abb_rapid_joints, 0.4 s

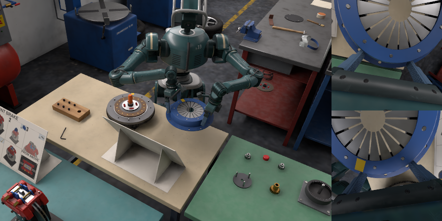R joints 77 38 -73 124 -98 95 28, 371 -90 179, 9 13 -99, 82 -57 0, 110. L joints 84 27 -78 86 -86 96 -63, 486 84 184, -11 -14 -98, -85 53 2, 110. Torso joints 445. Base. Camera 1753 -287 1277, -77 8 -63, 7 100 5
T_ROB_R: MoveAbsJ [76.6,38.2,-72.5,124.4,-98.3,95.3,28.2], vmax, fine, tool0;
T_ROB_R: g_MoveTo 110.0;
T_ROB_L: MoveAbsJ [83.8,27.2,-77.6,86.4,-86.5,95.7,-62.6], vmax, fine, tool0;
T_ROB_L: g_MoveTo 110.0;
Set_torso [444.9];
Set_base [0.0,0.0,0.0];

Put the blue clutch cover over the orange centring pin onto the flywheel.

T_ROB_R: MoveAbsJ [75.7,38.2,-71.5,124.9,-101.0,91.6,28.1], vmax, fine, tool0;
T_ROB_R: g_MoveTo 109.6;
T_ROB_L: MoveAbsJ [82.5,26.8,-76.2,87.8,-84.3,93.8,-62.5], vmax, fine, tool0;
Set_torso [483.6];
